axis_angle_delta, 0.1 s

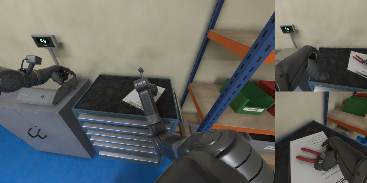R 488 -478 42, 56 -14 -82, -37 -92 -10, 47, tips 15 6 124, 15 93 125, 6 44 74, -10 41 65, -22 40 57. L 592 -67 245, -1 -62 -79, -91 33 -25, 50, tips 15 -2 125, 15 -91 125, 6 -43 74, -10 -41 67, -21 -39 60. Camera 62 -54 524, 62 -48 -63, -61 -79 0

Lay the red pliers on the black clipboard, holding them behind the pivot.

right position: -1.7 -1.7 4.5; gripper: 4.6; thumb: 0.0 -0.1 0.0; index: 0.0 -0.4 0.0; middle: 0.0 0.0 0.0; ring: 0.0 0.0 0.1; little: 0.0 0.0 0.0
left position: 0.0 0.0 0.0; gripper: 5.0; thumb: 0.0 -0.1 0.0; index: 0.0 0.0 0.0; middle: 0.0 0.0 0.0; ring: 0.0 0.0 -0.1; little: 0.0 0.0 0.0
